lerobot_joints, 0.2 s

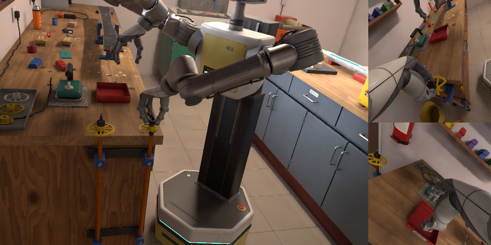R joints 96 78 -65 134 -99 101 -78, 449 -237 1053, -1 0 -100, 89 -46 -1, 63, tips 12 11 134, 25 90 135, 6 91 135, -11 91 131. L joints 103 57 -113 94 -30 39 116, 594 72 956, -1 0 -100, -7 100 1, 18, tips 16 -33 134, 25 -67 135, 6 -68 136, -11 -63 131. Torso joints 634. Base. Camera 1332 740 1450, -72 -53 -44, -64 76 14
{"right_j1.pos": 95.5, "right_j2.pos": 78.5, "right_j3.pos": -65.2, "right_j4.pos": 134.3, "right_j5.pos": -98.8, "right_j6.pos": 100.8, "right_j7.pos": -78.2, "right_grip.pos": 61, "right_thumb_x.pos": 12.1, "right_thumb_y.pos": 11.0, "right_thumb_z.pos": 133.9, "right_index_x.pos": 24.7, "right_index_y.pos": 90.3, "right_index_z.pos": 135.2, "right_middle_x.pos": 6.4, "right_middle_y.pos": 91.0, "right_middle_z.pos": 135.3, "right_ring_x.pos": -11.2, "right_ring_y.pos": 91.4, "right_ring_z.pos": 131.3, "left_j1.pos": 103.5, "left_j2.pos": 56.8, "left_j3.pos": -113.1, "left_j4.pos": 93.8, "left_j5.pos": -30.3, "left_j6.pos": 38.8, "left_j7.pos": 115.8, "left_grip.pos": 18, "left_thumb_x.pos": 15.7, "left_thumb_y.pos": -33.2, "left_thumb_z.pos": 133.9, "left_index_x.pos": 24.9, "left_index_y.pos": -66.8, "left_index_z.pos": 135.2, "left_middle_x.pos": 6.2, "left_middle_y.pos": -68.4, "left_middle_z.pos": 135.6, "left_ring_x.pos": -10.9, "left_ring_y.pos": -62.6, "left_ring_z.pos": 131.5, "t1.pos": 633.8, "forward.pos": 0.0, "left.pos": 0.0, "turn_left.pos": 0.0}

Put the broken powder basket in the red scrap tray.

{"right_j1.pos": 96.5, "right_j2.pos": 68.7, "right_j3.pos": -66.2, "right_j4.pos": 129.8, "right_j5.pos": -101.0, "right_j6.pos": 102.1, "right_j7.pos": -76.3, "right_grip.pos": 61, "right_thumb_x.pos": 12.4, "right_thumb_y.pos": 11.5, "right_thumb_z.pos": 134.0, "right_index_x.pos": 24.7, "right_index_y.pos": 90.4, "right_index_z.pos": 135.2, "right_middle_x.pos": 6.4, "right_middle_y.pos": 90.9, "right_middle_z.pos": 135.3, "right_ring_x.pos": -11.3, "right_ring_y.pos": 91.0, "right_ring_z.pos": 131.3, "left_j1.pos": 105.7, "left_j2.pos": 57.8, "left_j3.pos": -113.5, "left_j4.pos": 95.0, "left_j5.pos": -30.6, "left_j6.pos": 38.0, "left_j7.pos": 118.1, "left_grip.pos": 3, "left_thumb_x.pos": 14.2, "left_thumb_y.pos": -47.2, "left_thumb_z.pos": 129.9, "left_index_x.pos": 23.4, "left_index_y.pos": -59.1, "left_index_z.pos": 132.8, "left_middle_x.pos": 6.4, "left_middle_y.pos": -61.6, "left_middle_z.pos": 132.8, "left_ring_x.pos": -10.9, "left_ring_y.pos": -62.5, "left_ring_z.pos": 131.5, "t1.pos": 633.8, "forward.pos": 0.0, "left.pos": 0.1, "turn_left.pos": 0.0}
